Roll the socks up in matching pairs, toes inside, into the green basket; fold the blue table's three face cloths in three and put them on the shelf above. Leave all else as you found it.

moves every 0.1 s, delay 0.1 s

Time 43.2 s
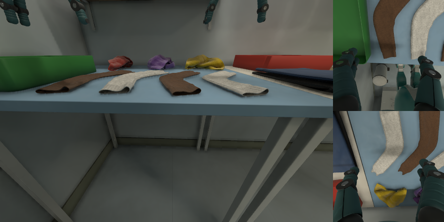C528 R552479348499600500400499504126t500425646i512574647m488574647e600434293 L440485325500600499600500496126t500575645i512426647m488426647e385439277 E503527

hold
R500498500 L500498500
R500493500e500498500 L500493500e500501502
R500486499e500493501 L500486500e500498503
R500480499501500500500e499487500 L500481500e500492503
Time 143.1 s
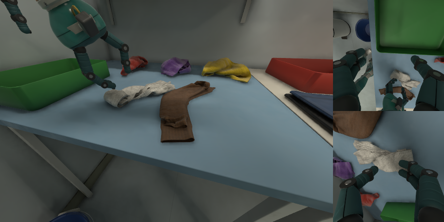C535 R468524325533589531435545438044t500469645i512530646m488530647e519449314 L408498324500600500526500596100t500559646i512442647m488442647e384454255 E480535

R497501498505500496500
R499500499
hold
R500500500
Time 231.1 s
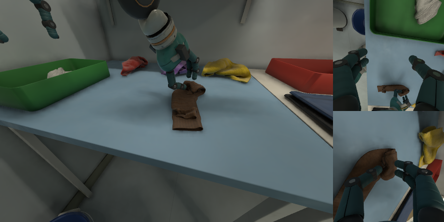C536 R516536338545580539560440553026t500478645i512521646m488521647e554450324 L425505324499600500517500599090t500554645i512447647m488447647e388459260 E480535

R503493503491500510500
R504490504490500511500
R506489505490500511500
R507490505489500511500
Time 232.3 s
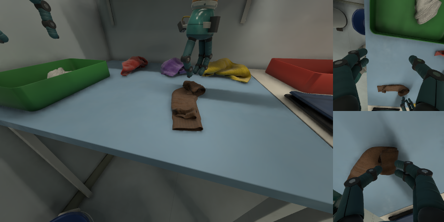C536 R522530343496600496575506566026t500478645i512521646m488521647e590450316 L425505324499600500517500599090t500554645i512447647m488447647e388459260 E480535

hold
hold
hold
hold
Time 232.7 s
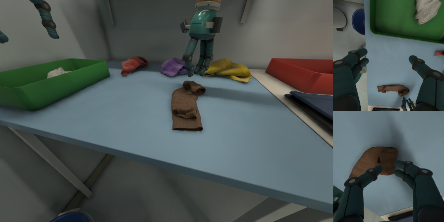C536 R523530344494600495575507566026t500478645i512521646m488521647e590450316 L425505324499600500517500599090t500554645i512447647m488447647e388459260 E480535

R500500501 L500500502 B499501500
R500500503 L500500504 B497501500
R500500506 L500500505 B494502500
R500500508 L500500507 B492503500
R500500510 L500500510 B490503500
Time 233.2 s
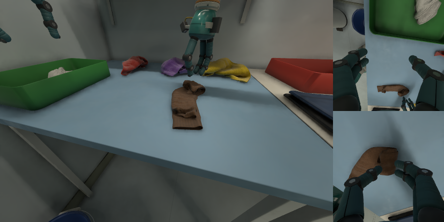C536 R523530344495600495575507566026t500478645i512521646m488521647e590450315 L425505325499600500517500598090t500554645i512447647m488447647e390459260 E480535

R499500512 L499500512 B489503500
R499500513 L500500513 B487504500
R500500514e493500503 L500499514 B486505500
R500500514e492498503 L499499515500500500500 B486505500
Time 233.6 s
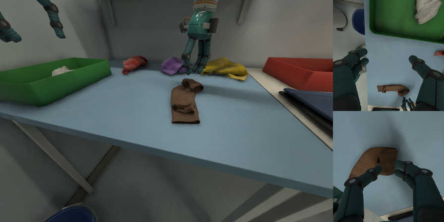C535 R524526349494600495575508566026t500478645i512521646m488521647e589447317 L426501329499600500517500599090t500554645i512447647m488447647e394455263 E480535

R499499515e492499503 L499500515 B486505500
R499501516e492504504 L500501515 B485505500
R500501516 L500500515 B485505500
R500500513 L499499514 B487504500
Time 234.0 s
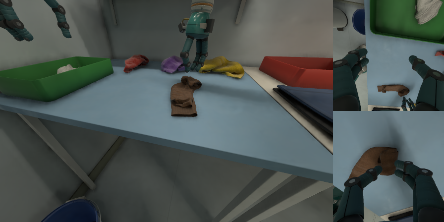C535 R523524353494600495575508565026t500478645i512521646m488521647e585445315 L425499334500600500518501598090t500554645i512447647m488447647e398453265 E480535

R500499512 L499500513 B488504500
R500500512 L499501512 B489503500
R500500510 L500501509 B491503499
R499500507 L500499507 B493502500
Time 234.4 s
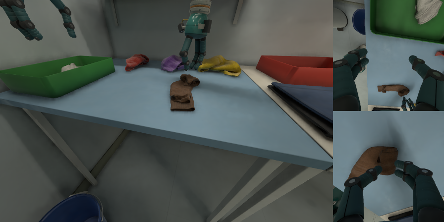C536 R520526356494600495576508565026t500478645i512521646m488521647e579449313 L421502338500600500519500598090t500554645i512447647m488447647e399454268 E480535

R499501505 L500500506 B495502500
R500501503
hold
R500500501
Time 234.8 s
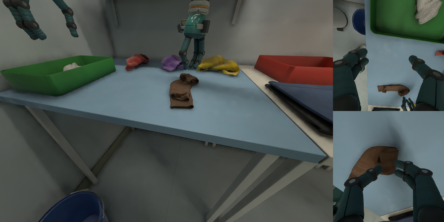C535 R522525364494600495576508565026t500478645i512521646m488521647e580448320 L424500345499600500518500598090t500554645i512447647m488447647e405453274 E480535

hold
hold
L500500500
hold
hold
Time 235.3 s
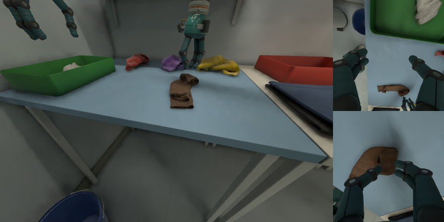C535 R522525364494600495576508565026t500478645i512521646m488521647e580448320 L424500345499600500518500598090t500554645i512447647m488447647e405453274 E480535

R501502501499501501500
R503504502498501502500
R505507503498502503500
R506509504497502504500
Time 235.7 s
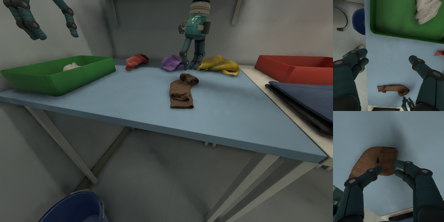C535 R523526365492599493577511563026t500478645i512521646m488521647e581450320 L424500345499600500518500598090t500554645i512447647m488447647e405453274 E480535

R506510504497502504500
R505511503497502504500
R504511502498502503500
R503512502498501502500
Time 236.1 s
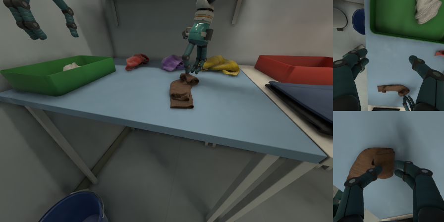C535 R525531366486598489578518560026t500478645i512521646m488521647e582453320 L424500345499600500518500598090t500554645i512447647m488447647e405453274 E480535

R501512501
R500512500
R499511499
R500510499
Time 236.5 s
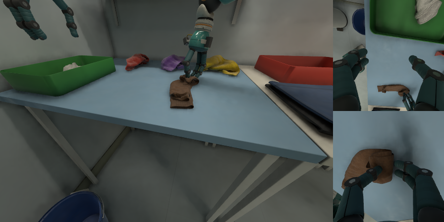C535 R526536366485598488577519560026t500478645i512521646m488521647e582456320 L424500345499600500518500598090t500554645i512447647m488447647e405453274 E480535

R500508499
R499506500
hold
hold
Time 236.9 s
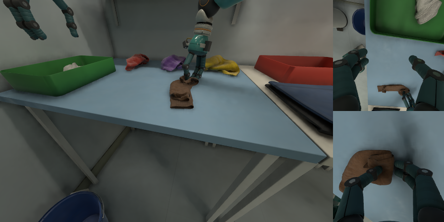C535 R525538366484598488577520560025t500479645i512521646m488521646e581457320 L424500345499600500518500598090t500554645i512447647m488447647e405453274 E480535

hold
Rt500499501
hold
Rt500504500i500496500m500496500
R499503498500500500500
R498503498t500504500i500496500m500496500
R498503498499501500500t500504500i500496500m500496500
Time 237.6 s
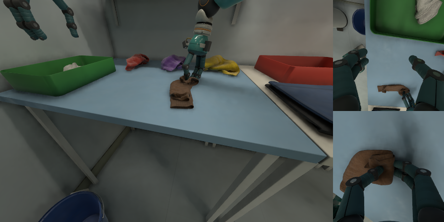C535 R525538366484598488577520560018t500482645i512517646m488517646e582457320 L424500345499600500518500598090t500554645i512447647m488447647e405453274 E480535

R498503498i500496500m500496500
R498502498500500500500t500503501i500496500m500495500
R497502498t500503501i500496500m500495500
R497502498501500499500t500503501i500495500m500495500
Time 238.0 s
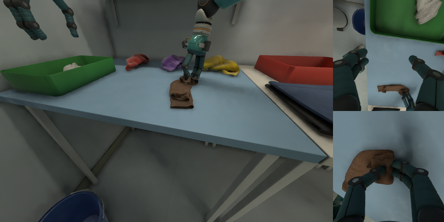C535 R524537365483598487577521560010t500486645i512514646m488513647e582457320 L424500345499600500518500598090t500554645i512447647m488447647e405453274 E480535

R497502498502500497500t500503501i500495500m500495500
R498502498503500496500t500503501i500495500m500495500
R498502498504500495500t500504501i500495500m500494500
R499502499504500494500t500504500i500494499m500494499
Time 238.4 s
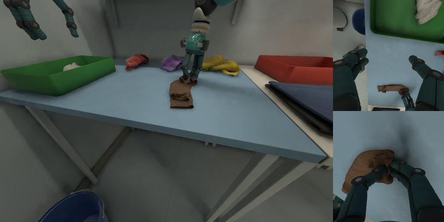C535 R523537364487599490578516560003t500490645i512510647m488510647e581456320 L424500345499600500518500598090t500554645i512447647m488447647e405453274 E480535

R499502499504500494500t500499500i500493499m500492499
Ri500492499m500492499
Ri500492499m500492499
Rt500503499i500496498m500495498
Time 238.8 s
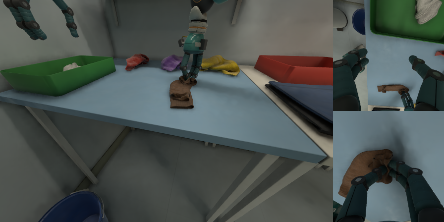C535 R523537364493600495579509561001t500488646i512506648m488506649e580454321 L424500345499600500518500598090t500554645i512447647m488447647e405453274 E480535

Rt500507498i500494497m500493497
Rt500510497i500493496m500492496
hold
R501503500
R501502500501499499500
R500500500502499497500
R499496499504498495500
R498493498506497493500
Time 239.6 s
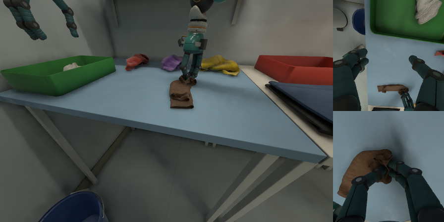C535 R523536364494600496578507562000t500489646i512506647m488506648e580454321 L424500345499600500518500598090t500554645i512447647m488447647e405453274 E480535

R498491497507496491500
R497489496508495491500e490484501
R496490495508495491500e489485501
R495491495509494491500e490490501
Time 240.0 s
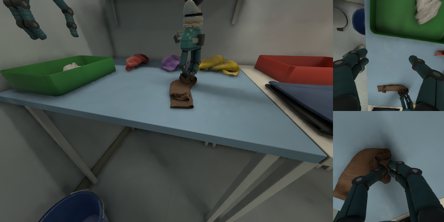C535 R524537363506600506573492567000t500489646i512506647m488506648e579453321 L426504343499600500516500599090t500554645i512447647m488447647e408456272 E480535

R496492494509494491500e490491501
R496493494509494491500e490492501
R495495493509494492500e490494501
R495496493509495492500
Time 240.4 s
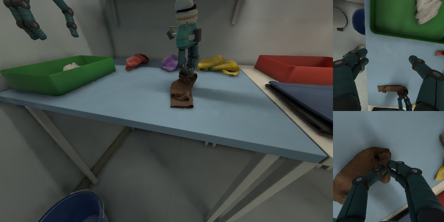C535 R522533361518596520565473571000t500489646i512506647m488506648e575448322 L426504343499600500516500599090t500554645i512447647m488447647e408457272 E480535

R495497494510495492500
R496499493510495491500
R495498492510495492500
R494499491509494493500
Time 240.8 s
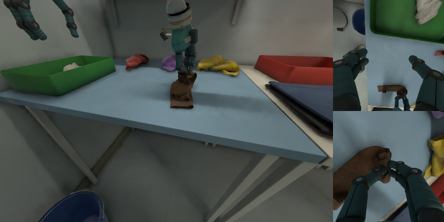C535 R519528358528589535556455570000t500490646i512506647m488506648e567443322 L424500345499600500518500598090t500554645i512447647m488447647e405453274 E480535

R494502490508493494500
R494504490507492495500
R495505491507491496500
R495505491507492496500
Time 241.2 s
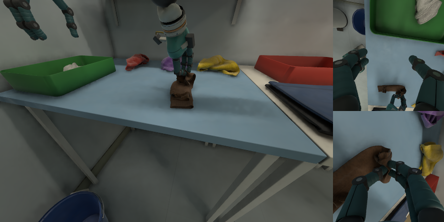C535 R516528355531581549544442568000t500490646i512506647m488506648e562443322 L424500345499600500518500598090t500554645i512447647m488447647e405453274 E480535

R495507491506492496500
R495507492506492497500
R496508492506493497500
R496508492505494498500
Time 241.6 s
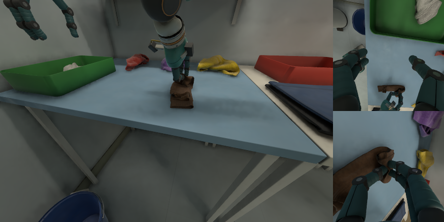C535 R514531351529573562531432566000t500490646i512506647m488506648e557445323 L424500345499600500518500598090t500554645i512447647m488447647e405453274 E480535

R496507492504494498500
R496506492504495499500
R497505494503497499500
R498503496502498499500m500491496
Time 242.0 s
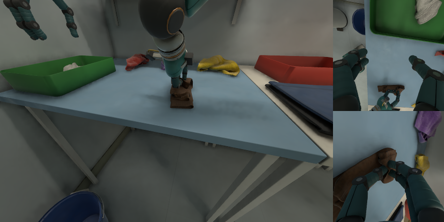C535 R512533348525568569524427564000t500490646i512506647m488506648e553448323 L424500345499600500518500598090t500554645i512447647m488447647e405453274 E480535

R499502498
hold
hold
hold
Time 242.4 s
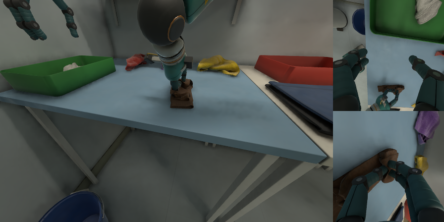C535 R512534347525567570523426563000t500490646i512506647m488506648e553448323 L424500345499600500518500598090t500554645i512447647m488447647e405453274 E480535

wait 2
R500499501
R500497502t500505498i500496498m500495497
R501497502499499500500t500497499i500505499m500504498
R501497502498499501500t500490499i500513499m500513498
R500497501498500501500t500488500i500514499m500515499
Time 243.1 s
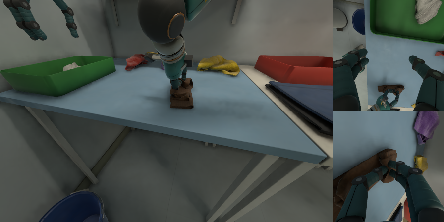C535 R512533348524568569522426564003t500488645i512509647m488508647e554447323 L424500345499600500518500598090t500554645i512447647m488447647e405453274 E480535

R500496501498500501500i500511500
R500496501497500501500t500496500
R500497500496500501500i500502500m500502500e505493499
R500498499494500501500e506493499
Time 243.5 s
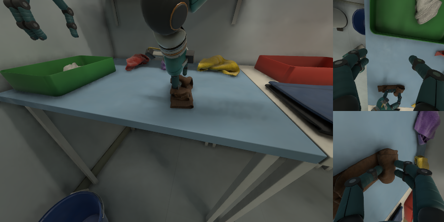C535 R512532348523571567524430567026t500478645i512521647m488521647e556445323 L424500345499600500518500598090t500554645i512447647m488447647e405453274 E480535

R500497498492500502500
R499496498491500504500
R499496498490500504500 L500499500
R500497499489500504500
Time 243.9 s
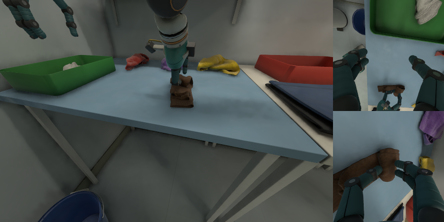C535 R514534346519579558525439575026t500478645i512521646m488521647e564445323 L426503343499600500516500599090t500554645i512447647m488447647e408456272 E480535

R500496502488500504500
R501494504488500503500
R502490505487500504500
R503489506487500504500
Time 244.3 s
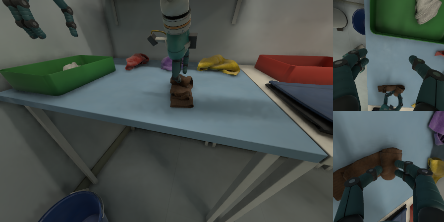C535 R514532347514589543528455585026t500478645i512521646m488521647e572443321 L426503343499600500516500599090t500554645i512447647m488447647e408456272 E480535

R503489508487500504500
R503492508486500505500
R503495508485500505500
R504498509485500505500
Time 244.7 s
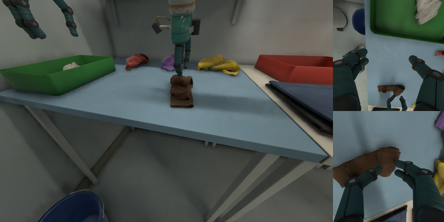C535 R515528350508597523530476592026t500478645i512521646m488521647e578443320 L426503343499600500516500599090t500554645i512447647m488447647e408456272 E480535

R504500510484500505500
R504501511483501505500
R504502511484500505500
R502501507490500504500
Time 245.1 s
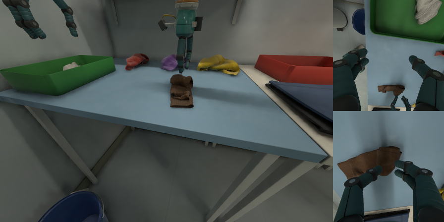C535 R516528354500600499532501595026t500478645i512521646m488521647e578447321 L426503343499600500516500599090t500554645i512447647m488447647e408456272 E480535

hold
hold
hold
R501502501499502500500t500499500i500501500m500501500
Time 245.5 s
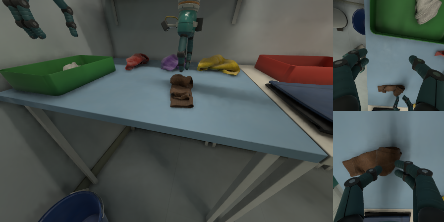C535 R516528354497600493532507595026t500478645i512521646m488521647e578448321 L426503343499600500516500599090t500554645i512447647m488447647e408456272 E480535

R502504502498505501500
R503506503497509502500e501502500
R503507505496511502500
R503508505495512502500
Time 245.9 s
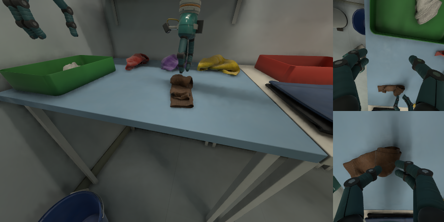C535 R517529355495599490540511591028t500477645i512522646m488522647e579449321 L426503343499600500516500599090t500554645i512447647m488447647e408456272 E480535

R503510504495512502500
R503510504496511502500
R502510503497509502500
R501510502498506502500
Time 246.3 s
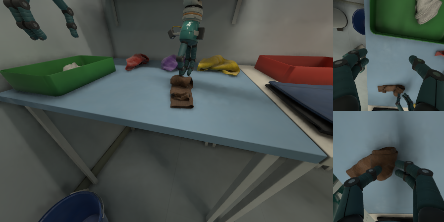C535 R516530357490598485555518582028t500477645i512522646m488522647e576449321 L424500345499600500518500598090t500554645i512447647m488447647e405453274 E480535

R501510501499503501500
R501511500
R500511500
R500510500
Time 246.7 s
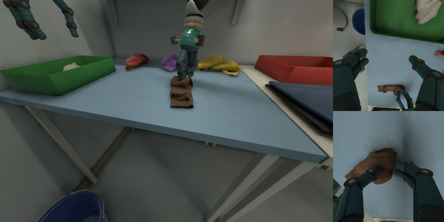C535 R516535358487598483559521578028t500477645i512522646m488522647e576452321 L424500345499600500518500598090t500554645i512447647m488447647e405453274 E480535

R500509500
R500507500
R499506499
hold
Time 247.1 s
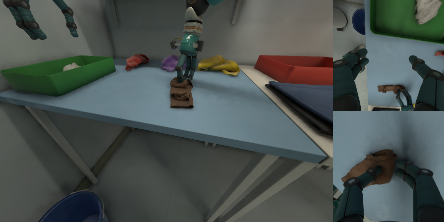C535 R516537358487598484559521578028t500477645i512522646m488522647e576454322 L424500345499600500518500598090t500554645i512447647m488447647e405453274 E480535

Rt500500501
R500504500
hold
Rt500499501
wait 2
R499504498500500500500t500504501i500495500m500495500
R498504497499500500500
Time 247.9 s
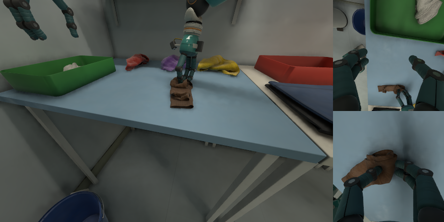C535 R516537358487598483559521578027t500478645i512522646m488522647e576454322 L424500345499600500518500598090t500554645i512447647m488447647e405453274 E480535

R498504497t500504500m500495500
R498504497500500500500t500504500i500495500m500495500
R498503497t500504500i500495500m500495500
R498503497t500503501i500495500m500495500
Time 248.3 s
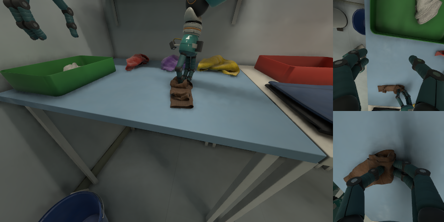C535 R515537357486597482559523578015t500484645i512516647m488516647e576454322 L424500345499600500518500598090t500554645i512447647m488447647e405453274 E480535

R498503498501500499500t500503501i500495500m500494500
R498503497502500498500t500503501i500495500m500494500
R498502497503500497500t500498501i500494500m500493500
R498502497504500497500i500494500m500492499
